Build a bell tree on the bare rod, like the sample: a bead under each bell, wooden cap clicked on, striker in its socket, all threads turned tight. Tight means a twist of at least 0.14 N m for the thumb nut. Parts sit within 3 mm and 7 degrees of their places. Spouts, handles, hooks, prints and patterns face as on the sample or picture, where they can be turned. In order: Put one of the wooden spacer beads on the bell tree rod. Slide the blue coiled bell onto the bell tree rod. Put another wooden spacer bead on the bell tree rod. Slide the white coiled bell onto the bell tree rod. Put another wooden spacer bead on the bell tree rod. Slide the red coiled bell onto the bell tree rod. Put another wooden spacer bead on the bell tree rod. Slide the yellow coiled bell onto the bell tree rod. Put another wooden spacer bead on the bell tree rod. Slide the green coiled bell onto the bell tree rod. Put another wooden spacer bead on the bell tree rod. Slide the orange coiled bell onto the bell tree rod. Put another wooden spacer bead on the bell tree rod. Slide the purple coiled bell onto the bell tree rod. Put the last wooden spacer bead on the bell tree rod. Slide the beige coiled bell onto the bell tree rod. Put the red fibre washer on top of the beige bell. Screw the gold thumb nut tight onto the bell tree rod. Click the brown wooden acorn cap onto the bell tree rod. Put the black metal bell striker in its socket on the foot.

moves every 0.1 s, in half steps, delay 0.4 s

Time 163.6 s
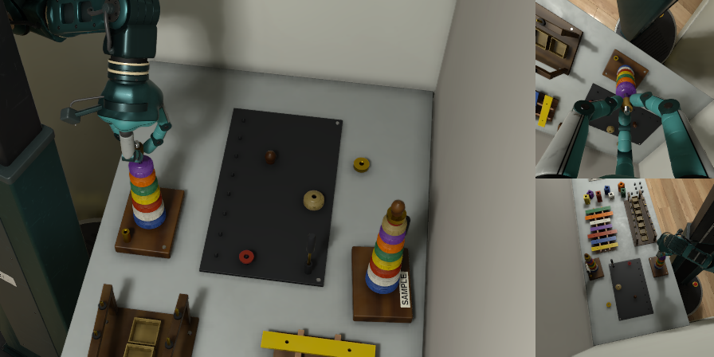C554 R451778468500600500513500599012t500488652i515509652m488507652e403745519

Rm508497496
Rt500505498i493495497m506498497
R500500500t500502499i498498499m502499499
Rt500499500i501500500m499500500
R500498500t500499500i501501500m499501500
R500494500t500498500i501501500m498501500
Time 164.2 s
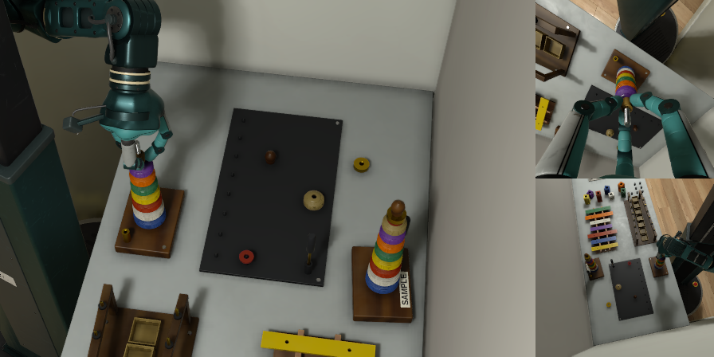C554 R451781468500600500513500599012t500488652i515509652m488507652e401745520

R500494500t500498500i502501500m498501500
Rt500493500i505503500m495503500
Rt500489500i507504500m493504500
Ri505503500
Ri502501500m496503500
